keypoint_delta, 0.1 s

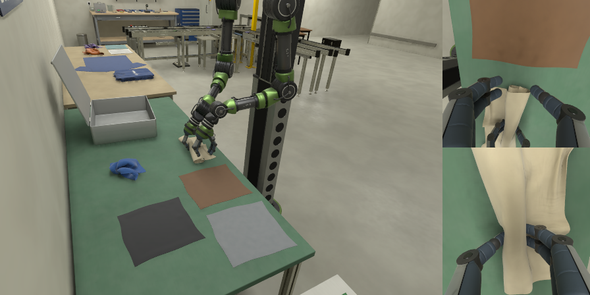R -129 798 1337, 1 100 1, 92 -1 40, 24, tips 0 -22 147, 12 19 147, -12 19 147. L -53 734 1179, 0 100 0, -88 0 -47, 46, tips 0 32 145, 12 -31 147, -12 -31 146. Base. Camera 817, 2 51 86, 100 -4 0

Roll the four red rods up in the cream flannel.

R500500500514500506486501494t500518493i500488495m500488495 L500500500496500498504500502t500500499i500499500m500500500
